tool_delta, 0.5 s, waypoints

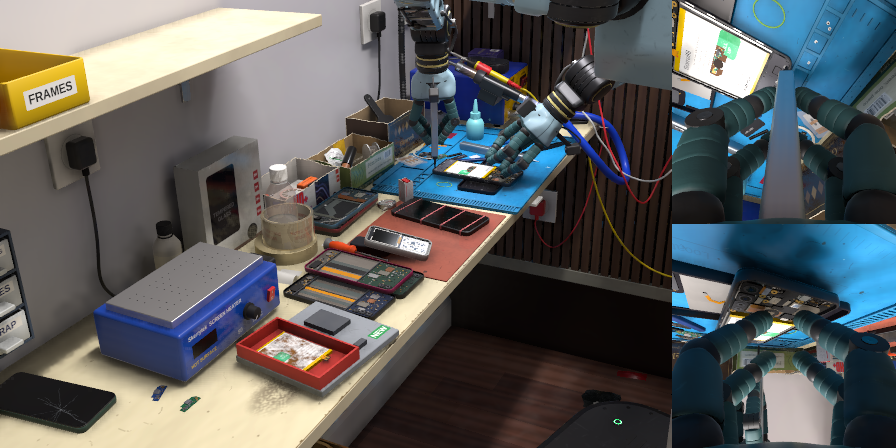R 277 601 1543, -71 70 5, -7 0 -100, 15, tips 19 -16 131, 19 15 131, -19 15 131, -19 -15 131. L 163 563 1612, 4 100 9, -100 3 10, 7, tips 19 13 131, 19 -10 131, -19 -5 130, -19 5 130. Base. Camera 645, -2 42 91, 100 5 0

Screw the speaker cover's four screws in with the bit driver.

R505499505501501500503t501500500i500504501m500500500r500500500 L505514505492498410493t500485493i501525485m500520489r500480488 B500500500
